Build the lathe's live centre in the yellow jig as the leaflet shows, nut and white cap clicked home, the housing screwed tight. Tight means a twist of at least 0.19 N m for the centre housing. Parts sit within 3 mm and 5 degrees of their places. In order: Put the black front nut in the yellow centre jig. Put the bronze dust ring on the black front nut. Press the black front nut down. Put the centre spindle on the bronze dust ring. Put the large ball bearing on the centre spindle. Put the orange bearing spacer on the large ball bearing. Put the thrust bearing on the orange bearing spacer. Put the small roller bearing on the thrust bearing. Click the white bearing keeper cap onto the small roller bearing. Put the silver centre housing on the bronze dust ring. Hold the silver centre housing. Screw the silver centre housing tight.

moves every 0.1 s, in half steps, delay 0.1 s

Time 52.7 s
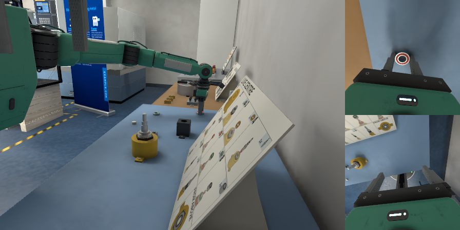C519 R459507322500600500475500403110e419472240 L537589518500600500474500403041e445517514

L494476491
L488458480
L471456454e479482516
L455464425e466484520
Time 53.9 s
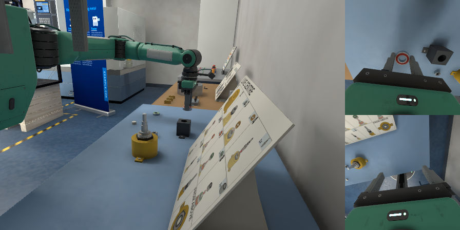C519 R459507322500600500475500403110e419472240 L516571479500600500474501403041e432512521

L448468406
L448468406
L450468408
L450468408e535492484
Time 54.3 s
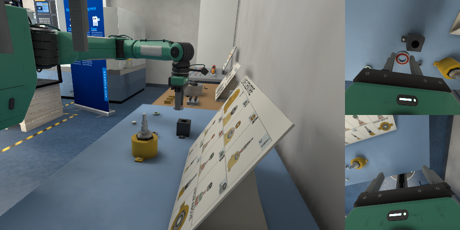C519 R459507322500600500475500403110e419472240 L505565459500600500474500403041e434512520

L450468406e540492481
L448468406e544494471
L450470408500500500500e547492468
L450468408
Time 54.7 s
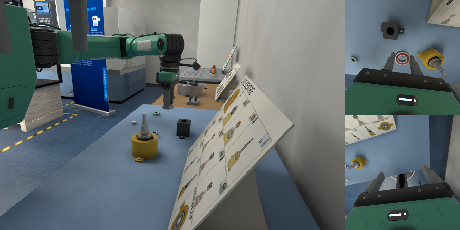C519 R459507322500600500475500403110e419472240 L494559439500600500474500403041e442510516

L450468406
L448468408498500501500
L453472419
L460478430e550484455
